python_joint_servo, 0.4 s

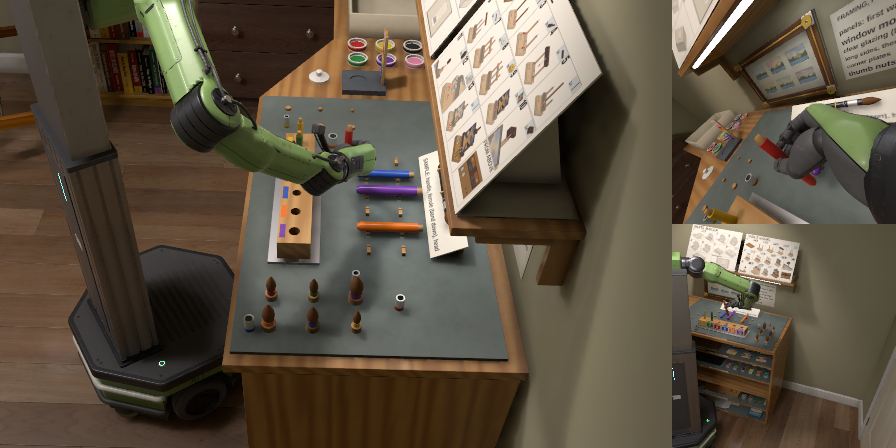R joints -40 68 90 28 128, 375 -380 972, 29 84 -47, 93 -37 -9, 11, tips 15 34 124, 23 60 125, 6 60 125, -10 43 56. Torso joints 826. Base. Camera -360 -1404 1972, 41 59 -70, 84 -54 4
arm.servo_j([-0.705, 1.186, 1.577, 0.495, 2.234])
arm.gripper.move(0.011)
arm.move_thumb(0.015, 0.034, 0.124)
arm.move_index(0.023, 0.060, 0.125)
arm.move_middle(0.006, 0.060, 0.125)
arm.move_ring(-0.010, 0.043, 0.056)
torso.move(0.826)
base.move(0.000, 0.000, 0.000)

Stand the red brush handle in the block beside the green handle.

arm.servo_j([-0.751, 1.096, 1.514, 0.882, 2.159])
arm.gripper.move(0.000)
arm.move_thumb(0.016, 0.051, 0.118)
arm.move_index(0.023, 0.052, 0.123)
arm.move_middle(0.006, 0.052, 0.122)
